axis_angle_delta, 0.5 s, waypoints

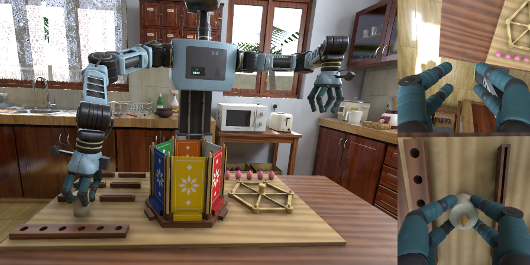R 521 -438 63, -4 -21 -98, -98 17 0, 16, tips 19 -16 130, 19 16 131, -19 16 130, -19 -16 130. L 445 372 304, 0 0 -100, 0 -100 0, 32, tips 19 24 131, 19 -24 131, -19 -24 131, -19 24 131. Base. Camera 1060 -259 347, -95 24 -20, 23 97 4

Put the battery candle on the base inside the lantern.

right position: 0.0 0.0 6.9; gripper: 0.1; thumb: 0.0 0.6 -0.2; index: 0.0 -1.1 -0.4; middle: 0.0 -1.0 -0.4; ring: 0.0 1.1 -0.4
left position: 0.0 0.0 0.0; gripper: 3.2; thumb: 0.0 0.0 0.0; index: 0.0 -0.1 0.0; middle: 0.0 -0.1 0.0; ring: 0.0 0.0 0.0
base: 0.0 0.0 0.0
